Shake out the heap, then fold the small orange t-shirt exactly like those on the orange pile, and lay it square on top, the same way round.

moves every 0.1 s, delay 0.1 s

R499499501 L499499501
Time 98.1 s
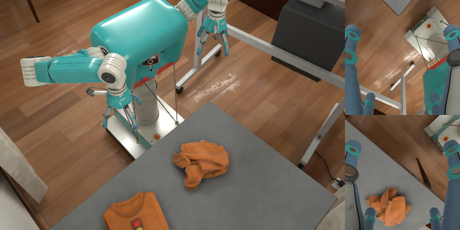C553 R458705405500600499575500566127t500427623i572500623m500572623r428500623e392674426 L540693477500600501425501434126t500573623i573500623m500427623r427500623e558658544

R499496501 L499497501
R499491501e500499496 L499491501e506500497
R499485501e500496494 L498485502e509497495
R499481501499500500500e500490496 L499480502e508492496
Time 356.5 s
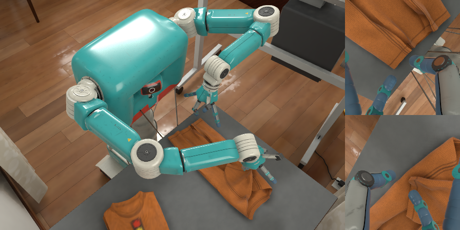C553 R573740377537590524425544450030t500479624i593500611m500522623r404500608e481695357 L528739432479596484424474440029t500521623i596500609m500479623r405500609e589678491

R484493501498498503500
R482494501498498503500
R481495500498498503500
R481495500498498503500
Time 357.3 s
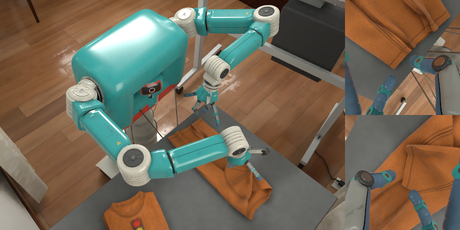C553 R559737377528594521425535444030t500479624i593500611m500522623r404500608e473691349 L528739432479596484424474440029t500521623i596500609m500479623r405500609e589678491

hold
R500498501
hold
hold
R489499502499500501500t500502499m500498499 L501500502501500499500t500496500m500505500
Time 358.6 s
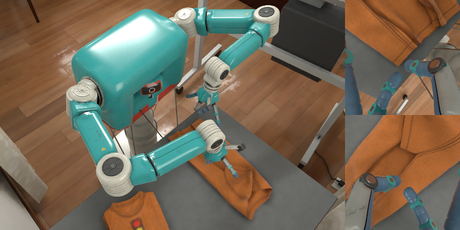C553 R538737380522596516424528442010t500488621i594500610m500511620r406500610e460688341 L530742434482597486423478440010t500513621i592500612m500490620r408500612e590678492

R470501513498499503500t500495503e488493495 L501503502501500498500i503500497r497500497
R472502514498500503500e491492497 L501504502502500498500
R473502516498500503500r497500497 L501504502
R474502518498499503500 L500504501501500499500
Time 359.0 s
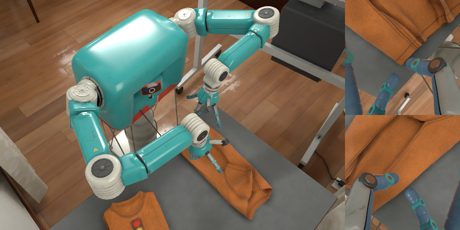C553 R525739386518597513423523440019t500484623i596500609m500516623r406500611e454685339 L531745435485598489423481439018t500516623i593500612m500484622r408500612e589679491

R476502520498499503500r497500497 L500505502
R478502521r498500498 L500505501
R478503524499500502500 L500505501
R478505526 L499505501
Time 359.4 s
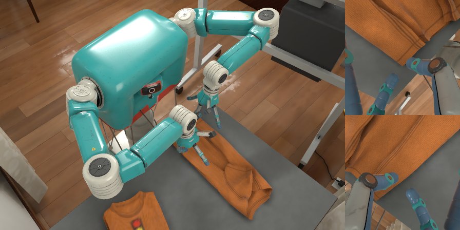C553 R515740394515598511423518439020t500483623i596500609m500516623r407500611e453684339 L532747435486598490423482439019t500516623i593500612m500483623r408500612e589680490

R479507526r498500498 L499504501
R480508523 L500504500
R482508520r498500498 L500505500
R486510517r498500498 L500504501
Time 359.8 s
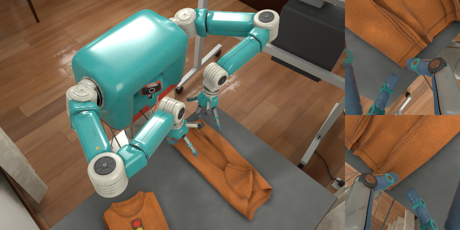C553 R506744405513599510422517439020t500483623i596500609m500516623r408500612e457685340 L532750435486598489423482439019t500516623i593500612m500483623r408500612e590682490

R490512514r496500496 L500504501
R493515510 L500504501
R495517507 L499503500e500499499
R497511504e504506502
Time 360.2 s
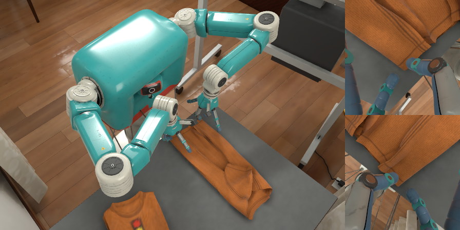C553 R501749411513599510422517439020t500483623i596500609m500516623r408500612e460688341 L532752435486598490423483439019t500516623i593500612m500483623r408500612e590683490

hold
hold
hold
R499502500 L500502501
